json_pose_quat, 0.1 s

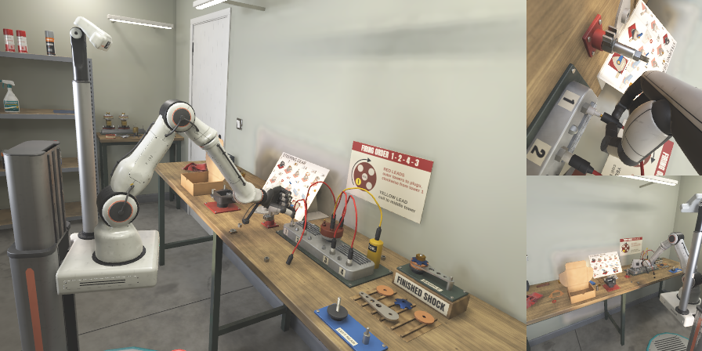R 774 195 118, 91 -25 -34, 24 97 -8, 2, tips 28 49 154, 26 81 157, 9 64 89, -14 62 80, -31 60 72. Base. Camera 229 -1130 681, 26 93 -27, 96 -25 8
{"arm": {"position": [0.774, 0.195, 0.118], "rotation": [0.566, 0.075, 0.814, -0.101], "gripper": 0.002, "thumb": [0.028, 0.049, 0.154], "index": [0.026, 0.081, 0.157], "middle": [0.009, 0.064, 0.089], "ring": [-0.014, 0.062, 0.080], "little": [-0.031, 0.060, 0.072]}, "base": [0.000, 0.000, 0.000]}

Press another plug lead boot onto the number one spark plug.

{"arm": {"position": [0.773, 0.195, 0.111], "gripper": 0.000, "thumb": [0.029, 0.063, 0.148], "index": [0.029, 0.066, 0.149], "ring": [-0.015, 0.062, 0.079], "little": [-0.030, 0.060, 0.073]}}
